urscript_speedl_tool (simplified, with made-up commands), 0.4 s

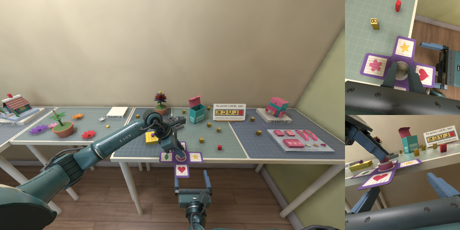R 79 520 324, 1 0 100, 100 0 -1, 110. L 40 453 388, 54 84 0, -1 1 -100, 25. Base. Camera 1203, 0 56 83, 100 0 0

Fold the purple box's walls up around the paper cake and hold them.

right: speedl(in_tool([0.068, 0.000, 0.011, 0.00, 0.00, 0.00]), a=5)
right: rq_move(0)
left: speedl(in_tool([0.000, 0.000, 0.000, 0.00, 0.00, 0.00]), a=5)
left: rq_move(211)
set_base([0.000, 0.000, 0.000])
